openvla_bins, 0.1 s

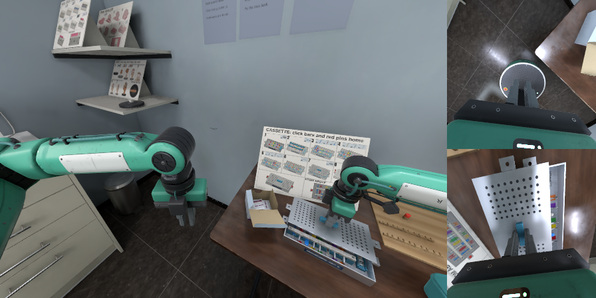R 354 240 500, -1 86 51, -53 43 -74, 13. L -93 182 383, 1 86 50, 100 -1 1, 13. Base. Camera 1301, 0 -86 -50

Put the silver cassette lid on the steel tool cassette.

125 132 124 128 128 128 0 128 128 128 128 128 128 31 128 128 128
